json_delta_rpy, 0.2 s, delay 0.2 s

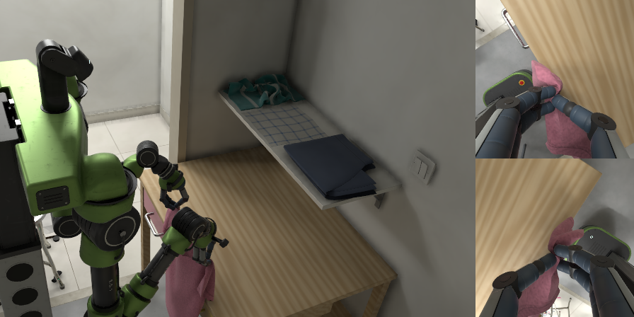R 411 -110 914, 14 0 -99, -80 -59 -12, 0, tips 0 -6 142, 12 8 145, -12 8 144. L 412 160 914, 13 0 -99, 81 -58 11, 0, tips 0 5 142, 12 -7 145, -12 -6 144. Base. Camera -123 -1096 2104, 43 70 -58, 88 -46 10

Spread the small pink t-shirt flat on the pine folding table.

{"right": {"position": {"x": 0.8, "y": 0.1, "z": -0.3}}, "left": {"position": {"x": 0.8, "y": 0.1, "z": -0.3}}, "base": {"forward": 46.9, "left": 4.4, "turn_left": 0.0}}
